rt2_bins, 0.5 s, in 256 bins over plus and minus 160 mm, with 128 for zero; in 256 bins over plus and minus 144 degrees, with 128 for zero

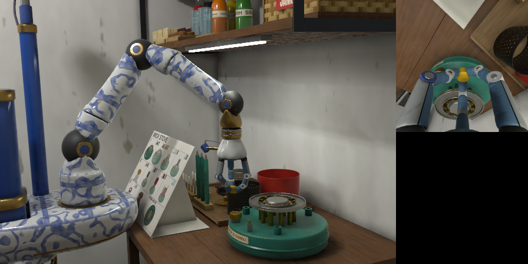R 469 -205 143, 0 0 -100, 99 17 0, 17, tips 0 -14 145, 15 9 146, -15 11 145. Base. Camera -107 -1376 500, 37 92 -14, 93 -38 -3

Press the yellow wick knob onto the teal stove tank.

0 113 39 138 128 128 136 177 128 128 128 128 128 128 128 128 128 128 128 128
